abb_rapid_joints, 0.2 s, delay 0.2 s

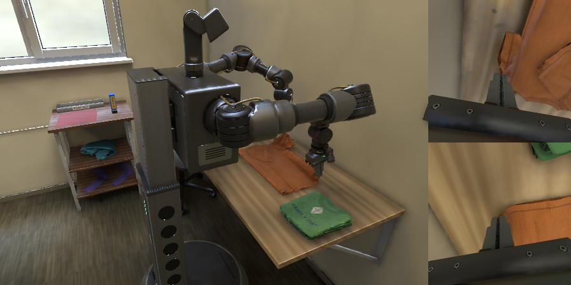R joints 97 13 -123 93 -57 -5 79, 564 -134 52, 18 0 -98, -98 0 -18, 3. L joints 101 19 -118 86 -63 4 -113, 612 188 117, 15 0 -99, -99 0 -15, 3. Torso joints 679. Base. Camera -261 -863 723, 36 82 -45, 91 -41 -1
T_ROB_R: MoveAbsJ [96.9,13.2,-122.9,93.3,-56.6,-5.0,79.5], vmax, fine, tool0;
T_ROB_R: g_MoveTo 3.0;
T_ROB_L: MoveAbsJ [101.3,19.5,-118.1,85.8,-62.9,4.5,-113.1], vmax, fine, tool0;
T_ROB_L: g_MoveTo 2.8;
Set_torso [679.3];
Set_base [0.0,0.0,0.0];

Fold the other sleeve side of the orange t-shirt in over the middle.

T_ROB_R: MoveAbsJ [97.7,14.5,-122.6,101.7,-57.5,-12.8,85.3], vmax, fine, tool0;
T_ROB_R: g_MoveTo 0.2;
T_ROB_L: MoveAbsJ [103.8,24.3,-115.9,104.3,-65.2,-4.3,-101.3], vmax, fine, tool0;
T_ROB_L: g_MoveTo 0.0;
